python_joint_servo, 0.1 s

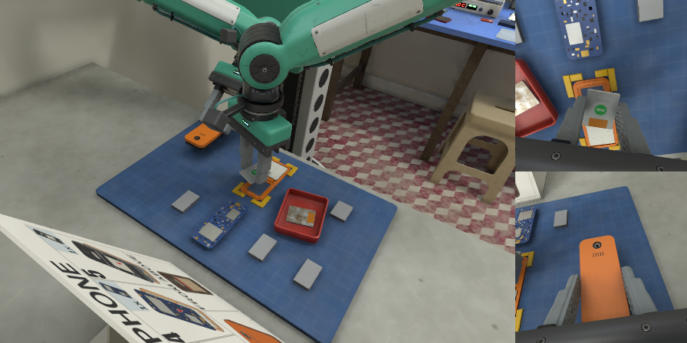R joints 103 -7 -106 119 -132 99 126, 458 125 54, 81 4 -58, 5 -100 -1, 47. L joints -44 137 36 117 -68 61 36, 516 267 51, 2 0 -100, -29 -96 -1, 35. Torso joints 498. Camera 895 525 468, -61 -40 -68, -59 80 6
right.servo_j([1.801, -0.115, -1.854, 2.074, -2.308, 1.733, 2.197])
right.gripper.move(0.047)
left.servo_j([-0.773, 2.394, 0.632, 2.033, -1.186, 1.056, 0.625])
left.gripper.move(0.035)
torso.move(0.498)

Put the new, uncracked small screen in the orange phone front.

right.servo_j([1.801, -0.116, -1.855, 2.073, -2.308, 1.733, 2.197])
right.gripper.move(0.037)
left.servo_j([-0.778, 2.380, 0.623, 2.044, -1.215, 1.050, 0.877])
left.gripper.move(0.030)
